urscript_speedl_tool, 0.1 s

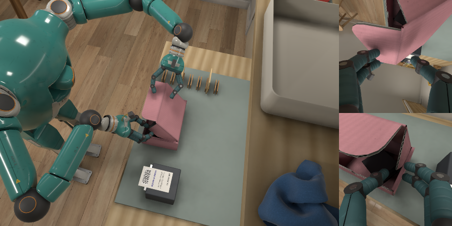R -28 901 477, 79 58 18, 27 -7 -96, 25, tips 0 -21 145, 12 23 146, -12 19 147. L 32 817 603, -27 69 -68, 96 19 -20, 55, tips 0 36 146, 12 -36 146, -12 -36 147. Base. Camera 1828, 6 85 53, 100 -7 0

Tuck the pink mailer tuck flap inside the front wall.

speedl(in_tool([-0.036, 0.093, -0.077, 0.26, -0.34, 0.03]), a=5) # right
rq_move(206) # right
set_thumb([0.000, 0.000, 0.000]) # right
set_index([0.000, 0.000, 0.000]) # right
set_middle([0.000, 0.000, 0.000]) # right
speedl(in_tool([0.000, 0.000, 0.000, 0.00, 0.00, 0.00]), a=5) # left
rq_move(143) # left
set_thumb([0.000, 0.000, 0.000]) # left
set_index([0.000, 0.000, 0.000]) # left
set_middle([0.000, 0.000, 0.000]) # left
set_base([0.000, 0.000, 0.00])
